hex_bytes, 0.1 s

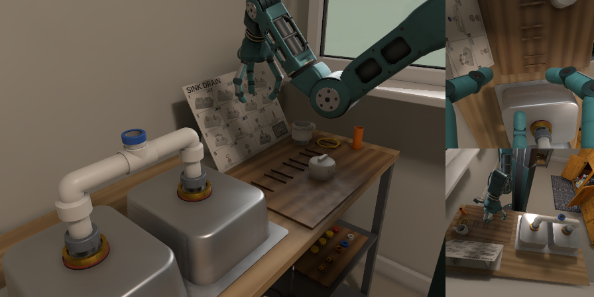R 80 278 934, 0 100 0, 17 0 -99, 75, tips 0 -47 153, 39 23 152, -40 23 152. Base. Camera 553, -2 43 90, 100 4 0

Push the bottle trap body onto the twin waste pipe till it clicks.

8D57348588008078797D7800800800800800800800800800800800800
